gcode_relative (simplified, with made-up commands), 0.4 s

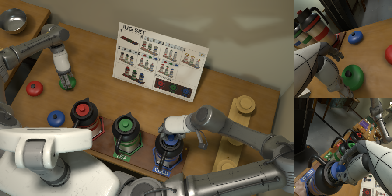R 392 -194 273, -2 1 -100, -25 97 1, 16, tips 16 34 134, 25 67 135, 7 66 135, -11 47 60. L 525 410 70, -1 -1 -100, 71 70 -2, 96, tips 9 5 134, 25 -107 136, 6 -108 135, -11 -43 71. Base. Camera -18 -285 1528, 38 18 -91, 42 -91 0

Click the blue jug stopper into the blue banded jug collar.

T1 G91 G1 X-0.6 Y-0.2 Z-19.4 A0.0 B0.0 C0.0 S0.9
T1 M100 (thumb) 0.0 0.9 0.0
T2 G91 G1 X0.0 Y0.0 Z0.0 A0.0 B0.0 C0.0 S96.3
